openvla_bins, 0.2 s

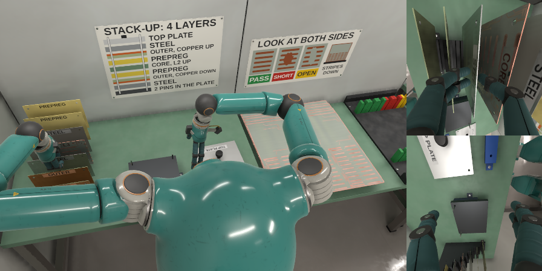R -40 57 1186, -21 67 71, 21 74 -63, 126, tips 0 -75 146, 12 74 147, -12 74 147. L -519 82 1117, -10 38 92, -19 -92 35, 13, tips 0 15 145, 12 -15 147, -12 -14 146. Base. Camera 1115, 3 -66 -75

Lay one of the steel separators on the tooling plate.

128 128 128 128 128 128 255 128 128 128 128 128 128 128 128 128 128 128 128 128 128 128 8 128 125 128 128 133 128 128 132 128 128 128 128
